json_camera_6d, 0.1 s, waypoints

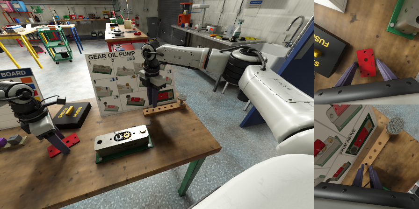R -22 -4 604, 0 77 64, 68 47 -56, 20. L -398 165 493, 0 76 65, 70 46 -54, 76. Base. Camera 458, 0 -76 -65
{"right": {"position": [-0.022, -0.004, 0.604], "rotation": [0.736, -0.434, 0.520, 0.677, 0.472, -0.565], "gripper": 0.020}, "left": {"position": [-0.398, 0.165, 0.493], "rotation": [0.712, -0.455, 0.535, 0.702, 0.459, -0.544], "gripper": 0.076}, "base": [0.000, 0.000, 0.000]}

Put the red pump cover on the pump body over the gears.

{"right": {"position": [-0.022, 0.001, 0.613], "rotation": [0.751, -0.427, 0.504, 0.661, 0.487, -0.571], "gripper": 0.020}, "left": {"position": [-0.398, 0.165, 0.493], "rotation": [0.719, -0.450, 0.530, 0.695, 0.465, -0.549], "gripper": 0.076}, "base": [0.000, 0.000, 0.000]}
